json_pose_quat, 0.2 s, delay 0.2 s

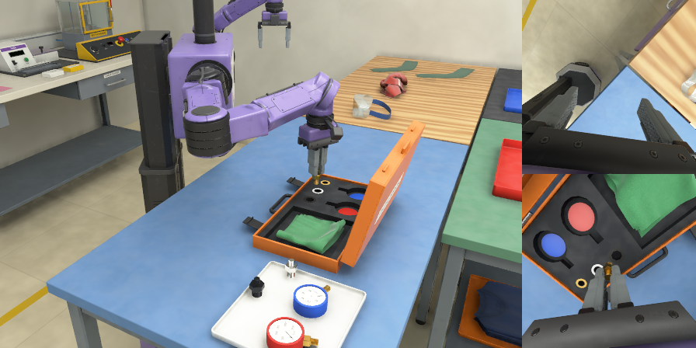R 352 -325 113, 0 -1 -100, -87 -50 1, 11. L 279 420 292, 0 0 -100, 100 0 0, 94. Base. Camera 175 -1412 643, 3 89 -45, 100 -3 0
{"right": {"position": [0.352, -0.325, 0.113], "rotation": [0.004, 0.865, -0.501, -0.001], "gripper": 0.011}, "left": {"position": [0.279, 0.420, 0.292], "rotation": [0.001, 0.706, 0.708, -0.001], "gripper": 0.094}, "base": [0.000, 0.000, 0.000]}

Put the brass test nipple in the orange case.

{"right": {"position": [0.392, -0.240, 0.091], "rotation": [0.000, 0.865, -0.501, -0.001], "gripper": 0.000}, "left": {"position": [0.279, 0.420, 0.291]}}
